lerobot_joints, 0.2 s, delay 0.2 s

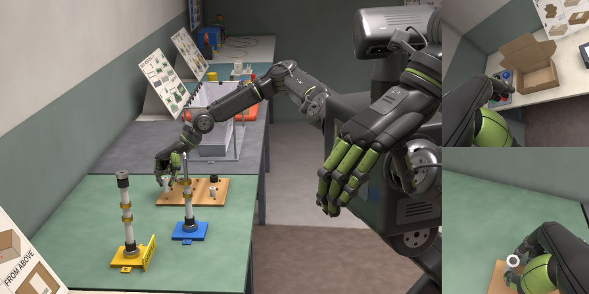R joints 34 98 -59 93 105 -22 28, 435 -541 67, 21 38 -90, 87 -50 -1, 4, tips 14 33 124, 16 61 125, 7 44 69, -10 40 62, -21 40 55. L joints 26 116 14 93 116 -90 9, 327 460 457, 0 0 -100, -100 0 0, 96, tips 15 12 123, 21 -106 124, 4 -106 125, -13 -107 122, -28 -104 102. Torso joints 353. Base. Camera 657 1010 757, -24 -91 -35, -96 27 -5
{"right_j1.pos": 34.0, "right_j2.pos": 98.1, "right_j3.pos": -59.1, "right_j4.pos": 93.2, "right_j5.pos": 104.7, "right_j6.pos": -21.7, "right_j7.pos": 27.6, "right_grip.pos": 4, "right_thumb_x.pos": 14.5, "right_thumb_y.pos": 33.0, "right_thumb_z.pos": 123.7, "right_index_x.pos": 15.5, "right_index_y.pos": 60.6, "right_index_z.pos": 124.7, "right_middle_x.pos": 6.7, "right_middle_y.pos": 44.1, "right_middle_z.pos": 68.6, "right_ring_x.pos": -9.6, "right_ring_y.pos": 40.0, "right_ring_z.pos": 61.6, "right_little_x.pos": -20.8, "right_little_y.pos": 39.8, "right_little_z.pos": 55.5, "left_j1.pos": 25.6, "left_j2.pos": 116.1, "left_j3.pos": 14.2, "left_j4.pos": 92.7, "left_j5.pos": 115.6, "left_j6.pos": -90.3, "left_j7.pos": 8.7, "left_grip.pos": 100, "left_thumb_x.pos": 15.0, "left_thumb_y.pos": 12.0, "left_thumb_z.pos": 123.1, "left_index_x.pos": 21.1, "left_index_y.pos": -105.7, "left_index_z.pos": 124.2, "left_middle_x.pos": 4.0, "left_middle_y.pos": -106.2, "left_middle_z.pos": 125.3, "left_ring_x.pos": -12.6, "left_ring_y.pos": -106.9, "left_ring_z.pos": 121.5, "left_little_x.pos": -28.2, "left_little_y.pos": -104.4, "left_little_z.pos": 102.2, "t1.pos": 352.7, "forward.pos": 0.0, "left.pos": 0.0, "turn_left.pos": 0.0}

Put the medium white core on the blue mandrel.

{"right_j1.pos": 37.3, "right_j2.pos": 105.3, "right_j3.pos": -48.6, "right_j4.pos": 100.4, "right_j5.pos": 102.6, "right_j6.pos": -34.4, "right_j7.pos": 36.1, "right_grip.pos": 0, "right_thumb_x.pos": 16.5, "right_thumb_y.pos": 51.6, "right_thumb_z.pos": 117.6, "right_index_x.pos": 18.4, "right_index_y.pos": 42.1, "right_index_z.pos": 117.7, "right_middle_x.pos": 6.7, "right_middle_y.pos": 44.1, "right_middle_z.pos": 65.2, "right_ring_x.pos": -9.6, "right_ring_y.pos": 40.5, "right_ring_z.pos": 58.2, "right_little_x.pos": -20.9, "right_little_y.pos": 40.3, "right_little_z.pos": 52.4, "left_j1.pos": 25.6, "left_j2.pos": 116.1, "left_j3.pos": 14.2, "left_j4.pos": 92.7, "left_j5.pos": 115.6, "left_j6.pos": -90.3, "left_j7.pos": 8.7, "left_grip.pos": 100, "left_thumb_x.pos": 15.0, "left_thumb_y.pos": 12.0, "left_thumb_z.pos": 123.1, "left_index_x.pos": 21.1, "left_index_y.pos": -105.7, "left_index_z.pos": 124.2, "left_middle_x.pos": 4.0, "left_middle_y.pos": -106.2, "left_middle_z.pos": 125.3, "left_ring_x.pos": -12.6, "left_ring_y.pos": -106.9, "left_ring_z.pos": 121.5, "left_little_x.pos": -28.2, "left_little_y.pos": -104.4, "left_little_z.pos": 102.2, "t1.pos": 352.7, "forward.pos": 0.0, "left.pos": 0.0, "turn_left.pos": 0.0}
